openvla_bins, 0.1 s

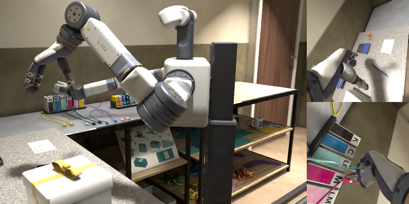R -580 -81 1800, -25 -16 96, -96 -10 -26, 0, tips 16 38 106, 20 54 109, 6 45 62, -10 43 56, -22 42 51. L -288 -39 828, 0 98 22, 99 2 -11, 96, tips 15 12 123, 21 -106 124, 4 -106 125, -13 -107 122, -28 -104 102. Base. Camera 458, 0 -98 -22

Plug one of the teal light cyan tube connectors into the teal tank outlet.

128 128 128 128 128 128 0 128 129 127 128 127 127 128 128 128 128 128 128 128 128 128 128 128 128 128 128 128 255 128 128 128 128 128 128 128 128 128 128 128 128 128 128 128 128 128 128
